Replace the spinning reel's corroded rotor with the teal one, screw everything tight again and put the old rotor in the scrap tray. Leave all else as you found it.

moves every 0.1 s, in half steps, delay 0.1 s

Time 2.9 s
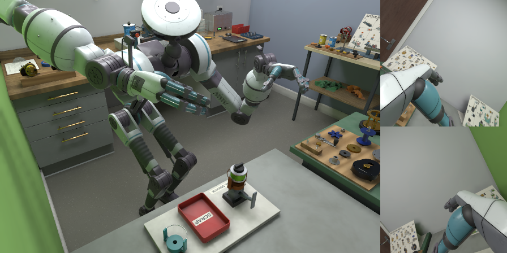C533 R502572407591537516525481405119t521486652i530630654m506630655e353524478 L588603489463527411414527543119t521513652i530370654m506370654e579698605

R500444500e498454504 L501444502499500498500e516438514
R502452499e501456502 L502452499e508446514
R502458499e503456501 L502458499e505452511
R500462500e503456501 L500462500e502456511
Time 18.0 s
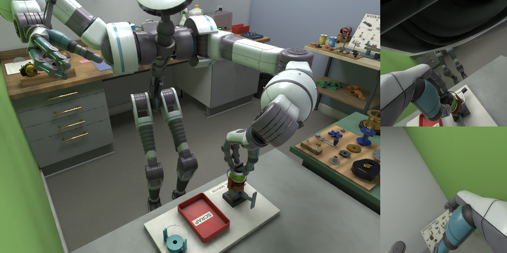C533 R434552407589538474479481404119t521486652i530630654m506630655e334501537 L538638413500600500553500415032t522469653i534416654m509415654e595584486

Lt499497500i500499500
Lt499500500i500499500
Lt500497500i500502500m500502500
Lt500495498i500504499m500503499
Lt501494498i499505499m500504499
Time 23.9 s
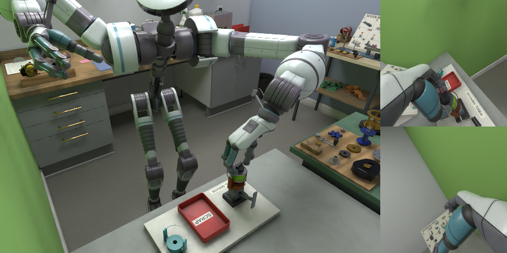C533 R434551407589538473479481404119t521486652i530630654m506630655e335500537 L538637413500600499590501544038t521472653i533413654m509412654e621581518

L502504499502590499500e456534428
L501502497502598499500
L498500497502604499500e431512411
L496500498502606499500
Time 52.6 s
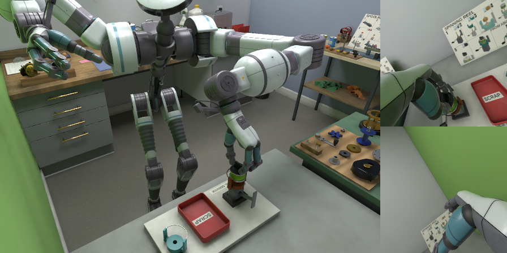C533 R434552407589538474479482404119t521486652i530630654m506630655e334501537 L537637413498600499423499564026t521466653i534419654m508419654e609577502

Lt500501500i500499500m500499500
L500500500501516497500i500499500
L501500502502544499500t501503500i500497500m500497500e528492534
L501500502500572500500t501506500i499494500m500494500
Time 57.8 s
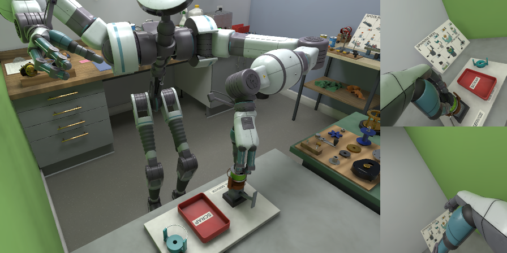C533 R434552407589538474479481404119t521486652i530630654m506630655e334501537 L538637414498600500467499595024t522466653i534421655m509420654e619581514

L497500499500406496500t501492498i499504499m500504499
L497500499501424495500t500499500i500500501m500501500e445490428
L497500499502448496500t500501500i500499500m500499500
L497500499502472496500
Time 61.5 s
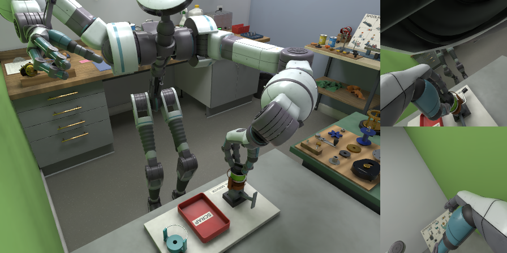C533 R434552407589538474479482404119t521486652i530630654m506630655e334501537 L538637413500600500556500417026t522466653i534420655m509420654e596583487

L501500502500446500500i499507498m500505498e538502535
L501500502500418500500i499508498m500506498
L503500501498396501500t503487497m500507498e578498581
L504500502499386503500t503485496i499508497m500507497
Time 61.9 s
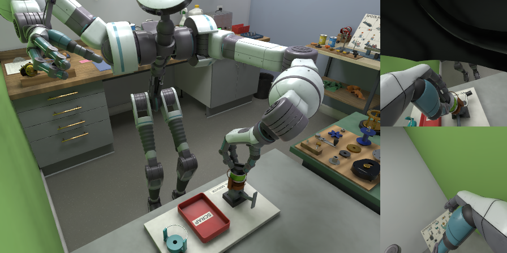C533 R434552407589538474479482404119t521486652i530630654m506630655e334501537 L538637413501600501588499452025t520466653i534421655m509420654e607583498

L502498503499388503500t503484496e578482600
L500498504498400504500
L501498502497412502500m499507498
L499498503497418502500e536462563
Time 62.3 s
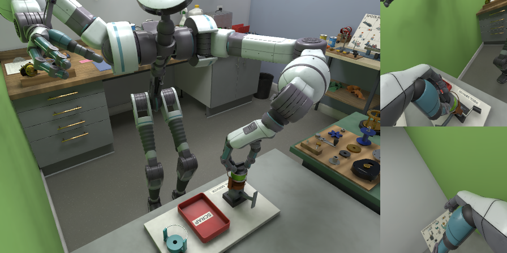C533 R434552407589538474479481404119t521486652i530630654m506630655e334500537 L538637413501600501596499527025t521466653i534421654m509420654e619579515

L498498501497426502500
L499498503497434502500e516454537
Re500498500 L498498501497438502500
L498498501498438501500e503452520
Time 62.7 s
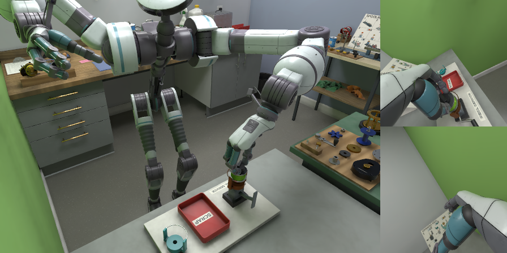C533 R434551407589538474479481404119t521486652i530630654m506630655e334500537 L538637413500600501569499573025t521466653i534421654m509420654e622569523

L499502503500438500500e498468508
L498496501497438499500e500504500
L498498501497438499500e505546492
L498500501499430498500e498574478
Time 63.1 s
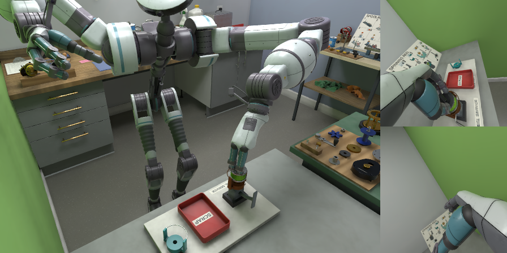C533 R434552407589538474479482404119t521486652i530630654m506630655e334501537 L538637414499600501529500596025t521466653i534421654m509420654e623569523

L500502500501416497500e486576457
L497502499501406497500t504485496
L495498499498400497500
L495496499500400496500t503488497i499506499m500505498e441490414
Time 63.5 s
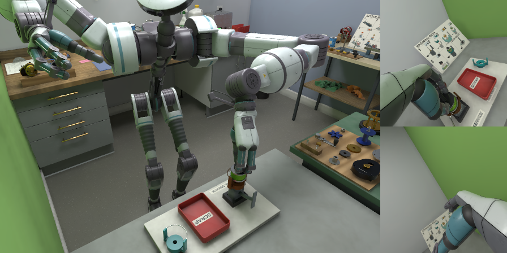C533 R434552407589538474479481404119t521486652i530630654m506630655e335501537 L538637414498600501467499594025t522466653i534421654m509421654e617579512

L497498499500414496500t500496499i500502499m500502499
L497498499501434495500t499500500i500500499m500499500
L498500501502460496500t499501500i500500499
L498498501501482497500t499501500i500499500m500499500e484492482
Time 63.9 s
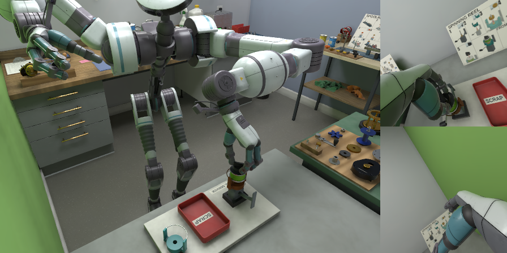C533 R434552407589538474479482404119t521486652i530630654m506630655e335501537 L537637413499600500421499561027t522467653i534419654m509419654e608579500

Lm500499500
Lt500503500i500497501m500497500
L500500500502500499500t500505500i499494501m500494500
Lt500504500i499494500
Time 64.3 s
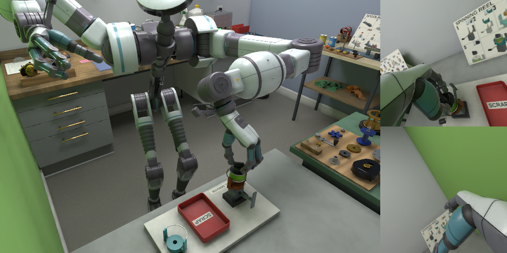C533 R434552407589538474479481404119t521486652i530630654m506630655e334501537 L537636414500600500418500558031t521469653i534417655m509417654e607578499

Lt500501500m500497500
Lt500501500i500497500m500500499
Lt500510502i498488503m499511493
Lt500525502i495474502m498523475
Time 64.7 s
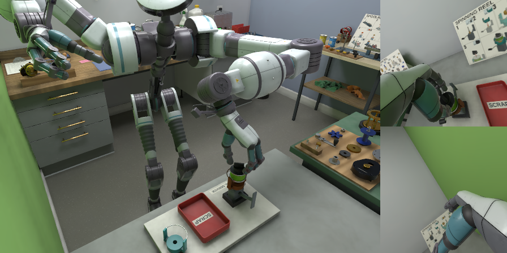C533 R434552407589538474479482404119t521486652i530630654m506630655e334501537 L537637413500600500418500558039t521472653i534411655m509414654e607578499

Lt500536500i493466499m499531453
Lt501530498i494471496m500520452
Lt500520496i492483496m501509466
Lm501501486
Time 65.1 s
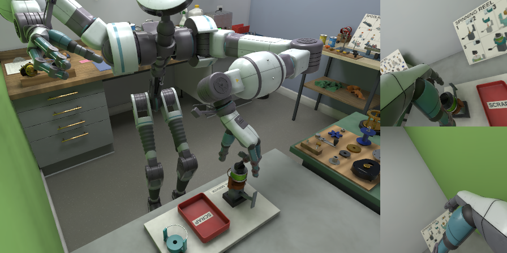C533 R434552407589538474479482404119t521486652i530630654m506630655e334501537 L537637413500600500418500558078t521508654i526374654m507445603e607578499

Lt500504499m501501494
Li499500500
L500500500498498501500t500492501i500503501m500500498
L500500500495496503500t500488501i500507502
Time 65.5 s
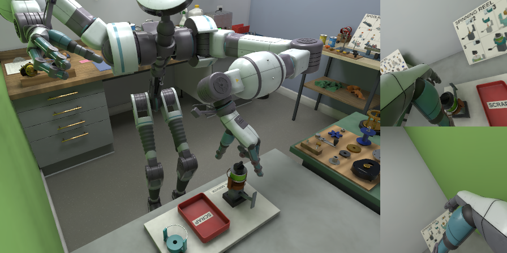C533 R434552407589538474479482404119t521486652i530630654m506630655e334501537 L537637413500600500418500558085t521514652i521370653m508446594e607578499

L501502502487494506500t500489501i500510502
L503504505480490510500t500491500i500510501
L504506507475486513500t500491500i500510500
L504508507472484515500t500489500i500509500
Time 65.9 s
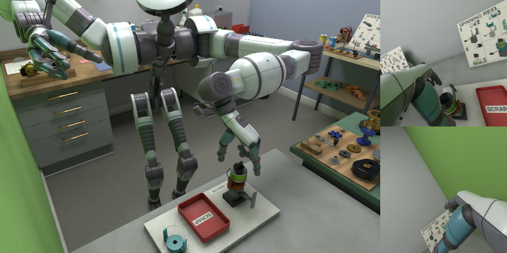C533 R434552407589538474479482404119t521486652i530630654m506630655e334501537 L537637413495599489415501553065t522500653i522382655m508445593e611582503

L504508507469482514500t500489500i500510500
L504508507467482515500t500494500i500510500e523528530
L504508507467482515500t500496500i500509500
L504510507470484516500t500497500i500504500
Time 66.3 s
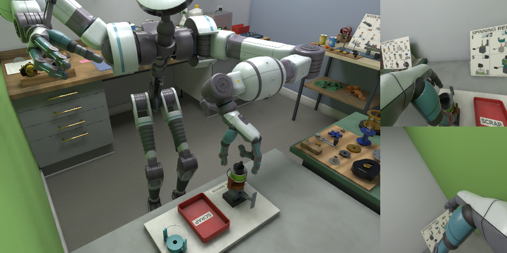C533 R434552407589538474479482404119t521486652i530630654m506630655e334501537 L538638414486593465409502541048t521489653i522395655m508445593e616589509

L503512505475486513500t500499500
L500516504480488510500t500493500i500506500m500500498
L501518502487492506500t500498500i500501500m500501500
L500516500492496502500t500495500i500505500m500500499
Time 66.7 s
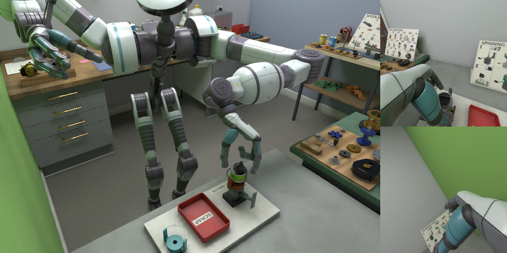C533 R434552407589538474479481404119t521486652i530630654m506630655e334501537 L538641414483584448405500531041t521485653i522400655m508445592e617595512

L500512500t500502500i500498500m500500501
L498510501
L500506500t500502500
hold
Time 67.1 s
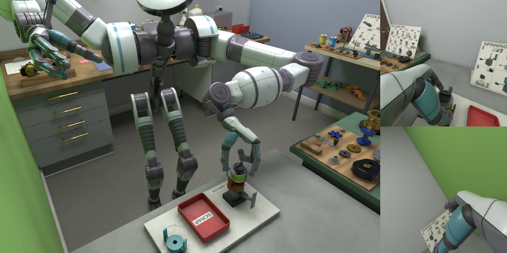C533 R434552407589538474479481404119t521486652i530630654m506630655e334501537 L538643414483582446405500530042t521485653i522400655m508446593e617597513

hold
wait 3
L500498500
hold
hold
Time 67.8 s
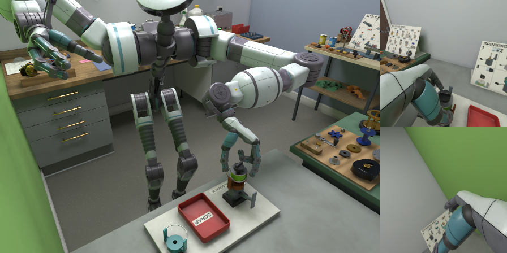C533 R434552407589538474479482404119t521486652i530630654m506630655e334501537 L538643414483582446405500530042t521485653i522399655m508446593e617597513

hold
Lt500496500i500503500
Lt500495500i500505500
Lt500495500
Lt500496500i500505500
Lt500496500i500505500
Li500506500
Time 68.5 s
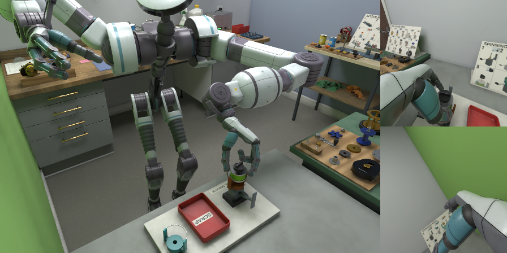C533 R434552407589538474479482404119t521486652i530630654m506630655e334501537 L538643414483582446405500530033t521479653i522406655m508446593e617597513

Lt500496500i500506500
Lt500501500i501506500
Lt500499500i500503500
Lt501495499i501505499m500500498
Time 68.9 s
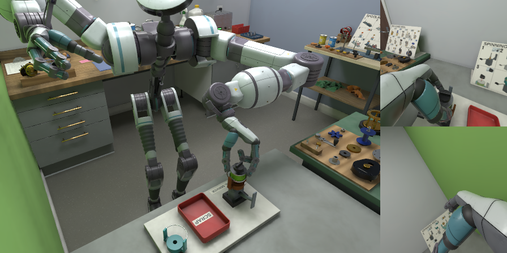C533 R434552407589538474479482404119t521486652i530630654m506630655e334501537 L538643414483582446405500530031t521479653i522410655m508446593e617597513

Lt501490498i501507498m500501496
Lt501490499i501508498
L500498500t501490499i501509499m500500496
L500494500i501509499m500500496e499492498
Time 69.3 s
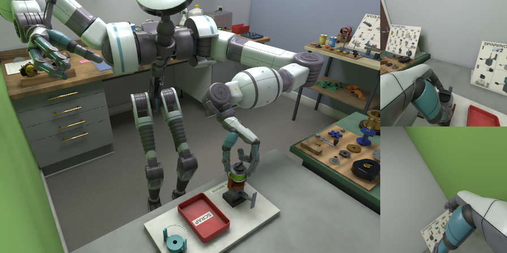C533 R434552407589538474479482404119t521486652i530630654m506630655e334501537 L538643414483582446405500530027t521476653i522411654m508446589e617597513

L500490500m500500496e503488501
L500486500m500500496e499490498
L498488501e503492501
L498490501m500500496
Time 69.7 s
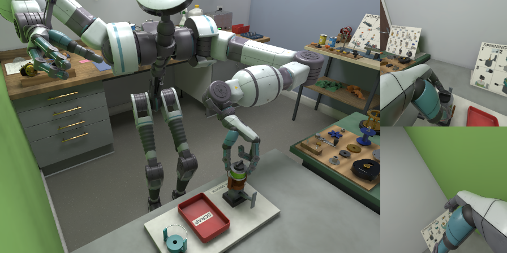C533 R434552407589538474479482404119t521486652i530630654m506630655e334501537 L538641414483582446405500530027t522476653i522412655m508446584e617595512

L500492500
Lm500500497
Lm500499498
hold
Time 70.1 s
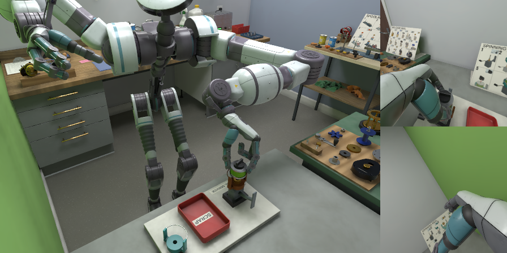C533 R434552407589538474479482404119t521486652i530630654m506630655e334501537 L538640414483582446405500530027t522476653i522412655m508445580e617594512

Lm500498498
L500496500
L500490500
L500478500
L501466502
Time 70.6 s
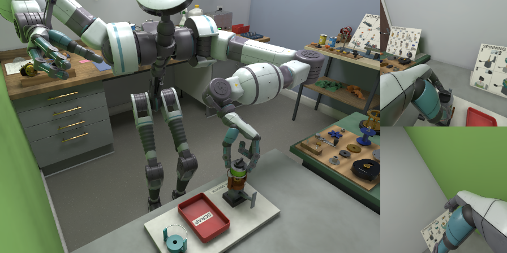C533 R434552407589538474479482404119t521486652i530630654m506630655e334501537 L538637414483582446405500530028t522476653i522412655m508444578e618594512

L506460506
L517462513e514476519
L532472522e526478538
L547484535e534488556
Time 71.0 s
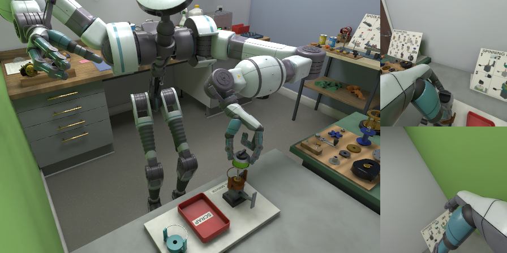C533 R434552407589538474479482404119t521486652i530630654m506630655e334501537 L542630417483582446405500530028t522476653i522412655m508444578e620589517

L559500543501500502500e540500574
L566516547e543506586
L566530547e536512586
L559546543e531520582
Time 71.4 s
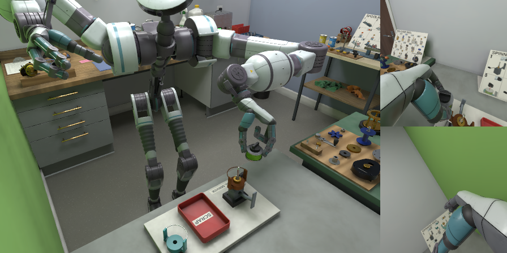C533 R434552407589538474479481404119t521486652i530630654m506630655e334501537 L555633426483583446405500530028t522476653i522412655m508444578e629590534

L554562539e525524576
L550574535e518530568
L546578533e515526563
L541580529
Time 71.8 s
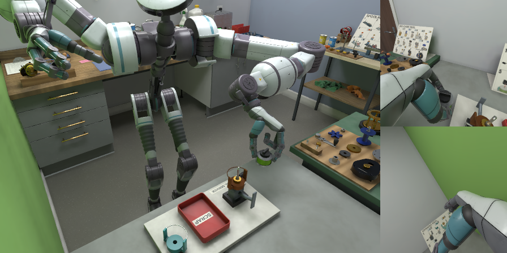C533 R434552407589538474479481404119t521486652i530630654m506630655e334501537 L566648434483583446405499530028t522476653i522412655m508444578e633596549

L532580525
L523574519
L513568511e499522514
L507558503e497520502
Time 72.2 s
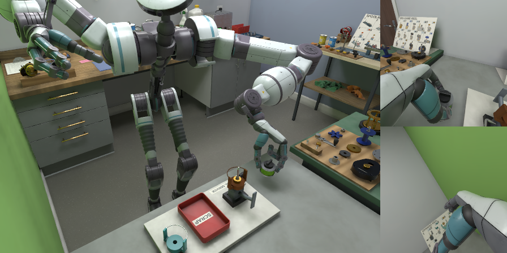C533 R434552407589538474479481404119t521486652i530630654m506630655e334501537 L571664438482583446405499530028t522476653i522412655m508444578e634602556

L501544502e496518498
L500528500e499510498
L500514500
L500506500
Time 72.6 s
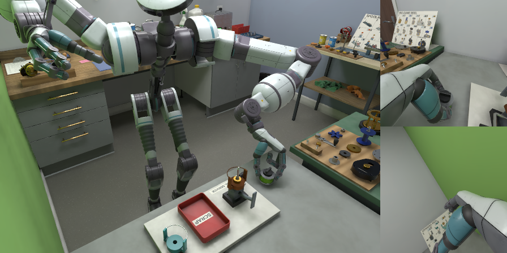C533 R434552407589538474479482404119t521486652i530630654m506630655e334501537 L572671438482582446405499530028t522476653i522412655m508444578e634605556

hold
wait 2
L501502502
L501506502
L500510500
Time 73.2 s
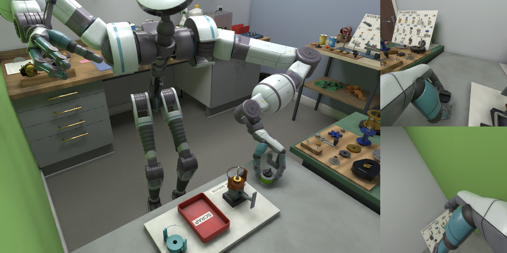C533 R434552407589538474479482404119t521486652i530630654m506630655e334501537 L572672438482582446405499530028t522476653i522412655m508444578e634605556

L500510500
L500508500
L500508500
L498510501
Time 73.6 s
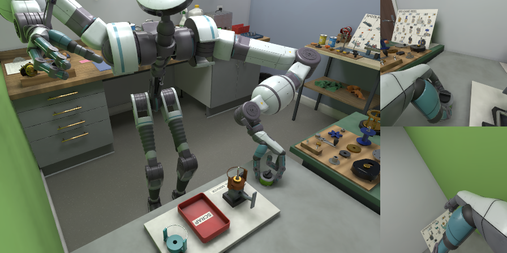C533 R434552407589538474479481404119t521486652i530630654m506630655e334501537 L572674438482582446405499530028t522476653i522412655m508444578e633606556

L500498500
hold
hold
hold
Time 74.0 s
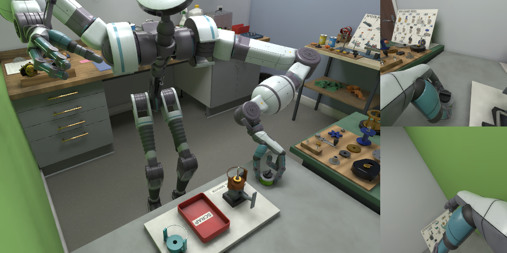C533 R434552407589538474479482404119t521486652i530630654m506630655e334501537 L572673438482582446405499530027t522476653i522412655m508444578e633606556

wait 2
Lt501493499i501507499
Lt500497500i500502500
Lt500501500i500499500
hold
Lt500501500
Lt500501500i500499500
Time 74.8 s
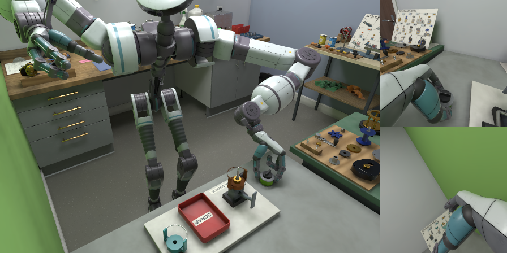C533 R434552407589538474479482404119t521486652i530630654m506630655e334501537 L572673438482582446405499530030t522477653i522410655m508444578e633606556

Lt500503500i499498500
Lt500507500i499492500m500501504
Lt500510500i499490500m500501507
Lt500506500m500500507
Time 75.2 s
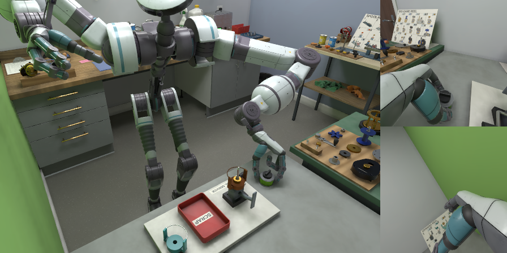C533 R434552407589538474479481404119t521486652i530630654m506630655e334501537 L572673438482582446405499530039t521483653i521403655m508445582e633606556

Lt500501500m500500508
Lm500500507
Lm500501506
L499494503
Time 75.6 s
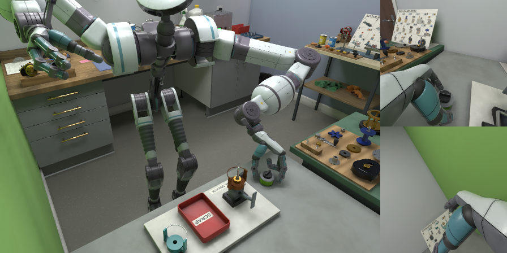C533 R434552407589538474479482404119t521486652i530630654m506630655e334501537 L572673438482582446405499530042t522485653i521400655m508445591e633606556

L501482506t500498500i501501500m500501502
L502466508501502497500t500497500i501503500m500501500
L502454511502508496500t500499500i500501500m500500501
L499444505503520493500t500497500i500503500e509464527
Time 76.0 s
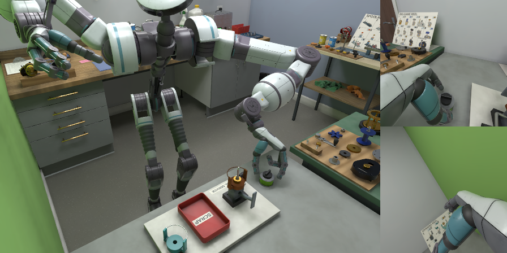C533 R434552407589538474479482404119t521486652i530630654m506630655e334501537 L572667440482583447405501532038t522483653i522402655m508446592e634604559

L496442500506534487500t500497500i500503500m500500499e510458531
L492446491509550480500t500499500i500501500m500499500e507458531
L487450482511564477500t500497500i500503500m500499500e508452528
L481454476515572475500t500496500i500505500m500500501
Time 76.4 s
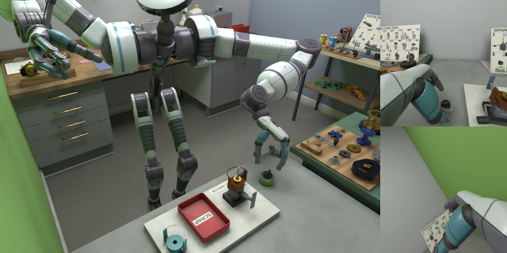C533 R434552407589538474479481404119t521486652i530630654m506630655e334501537 L570656439478589460423510563036t521481653i522404655m508445593e636594564

L480454475516576472500
L480454475514576473500t500496500i500505500
L480456475514576473500t500496500i501506500e497450480
Re502496499 L480458475515574475500t500496500i501506500
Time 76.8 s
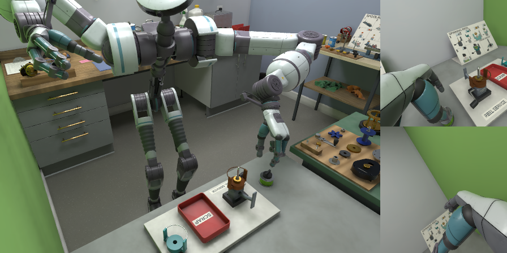C533 R434552407589538474479481404119t521486652i530630654m506630655e334502537 L566647435483597482471512595027t521476653i522410655m508446593e636585563

L478458476513572476500t500496500i500505500e491450459
Re501490497 L475462475510572478500t500496500i500503500
L476474480509572480500t500496500e490476450
L477472477507572484500t500496500i500502500e489484451
